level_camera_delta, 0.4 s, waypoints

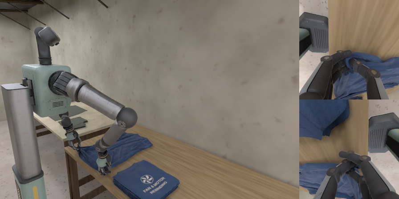R -284 767 1086, 1 96 29, -76 19 -62, 0, tips 0 12 137, 23 -14 138, 0 21 152, -23 -14 139. L -588 761 1391, 29 96 2, 59 -19 78, 2, tips 0 8 144, 23 -3 145, 0 -11 148, -23 -6 146. Base. Camera 804, 0 24 97, 100 -1 0

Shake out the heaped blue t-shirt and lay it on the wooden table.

R505489505500500500500t500511491i500501500m500463484r500500500 L505490505499500500498t500492496i500501500m500509496r500505499 B501500500
